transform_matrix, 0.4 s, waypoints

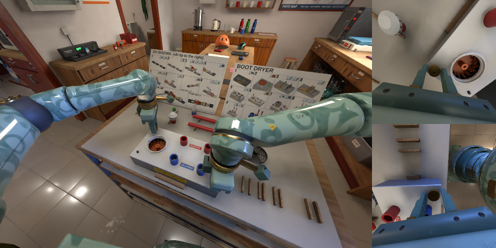R 322 -46 98, -1 0 -100, -100 1 1, 35. L 513 220 99, 1 0 -100, -97 -22 -1, 35. Base. Camera 156 15 493, 71 12 -70, 17 -98 0
right matrix: -0.007 -1.000 -0.008 0.322 -1.000 0.007 0.003 -0.046 -0.003 0.008 -1.000 0.098; gripper: 0.035
left matrix: 0.222 -0.975 0.011 0.513 -0.975 -0.222 -0.002 0.220 0.004 -0.010 -1.000 0.099; gripper: 0.035
base: 0.000 0.000 0.000

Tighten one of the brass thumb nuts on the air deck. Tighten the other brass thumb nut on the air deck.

right matrix: 0.728 -0.685 -0.012 0.322 -0.685 -0.728 -0.001 -0.047 -0.009 0.009 -1.000 0.098
left matrix: 0.869 -0.494 0.007 0.514 -0.494 -0.869 -0.005 0.220 0.008 0.001 -1.000 0.099
